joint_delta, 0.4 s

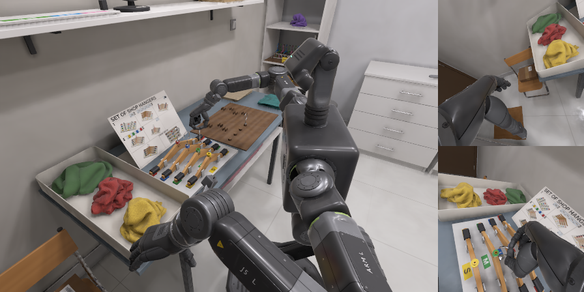R joints 119 79 -115 112 96 -48 17, 460 -312 211, -7 21 -97, 95 30 0, 0, tips 18 38 106, 19 52 108, 7 45 62, -10 42 56, -22 42 51. L joints 66 101 -42 131 86 -71 36, 355 382 294, 0 0 -100, -100 0 0, 96, tips 15 12 123, 21 -106 124, 4 -106 125, -13 -107 122, -28 -104 102. Torso joints 251. Base. Camera 186 653 806, 15 -81 -57, -98 -18 0

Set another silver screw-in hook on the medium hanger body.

R482462505492504518502500t501505498i501496497m500500500r500500501l500500500 L500500500500500501500500 B500500500
